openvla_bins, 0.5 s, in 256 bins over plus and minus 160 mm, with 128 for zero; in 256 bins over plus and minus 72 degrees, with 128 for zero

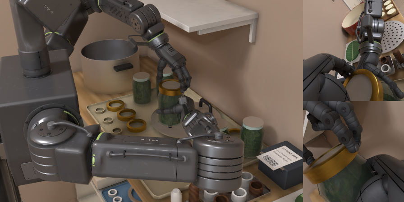R 50 12 1213, -77 -5 64, 60 -42 68, 74, tips 12 -2 105, 17 87 104, 4 81 105, -11 82 102, -23 82 89. L 59 -47 1174, 2 87 49, -82 -27 51, 67, tips 12 2 104, 19 -78 106, 5 -78 106, -9 -36 47, -18 -35 42. Base. Camera 832, -3 -87 -49

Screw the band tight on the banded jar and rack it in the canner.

127 130 124 126 88 105 187 128 128 128 128 128 128 128 128 128 128 128 128 128 128 128 128 128 129 130 167 150 165 128 128 128 128 128 128 128 128 128 128 128 128 128 128 128 128 128 128
